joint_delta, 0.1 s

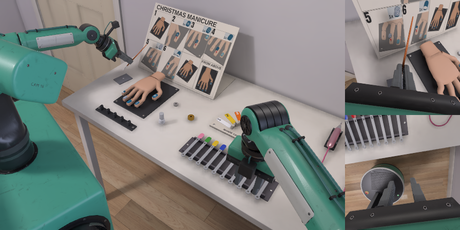R joints 103 52 -87 122 104 -97 54, 469 -214 184, 1 0 -100, 28 -96 0, 36. L joints 70 89 -75 96 102 -41 -19, 608 572 93, 66 -24 -71, -34 -94 1, 4. Torso joints 473. Base. Camera 63 -448 793, 45 59 -67, 79 -61 0

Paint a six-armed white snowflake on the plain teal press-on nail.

L518507527516533442460499 B500500500
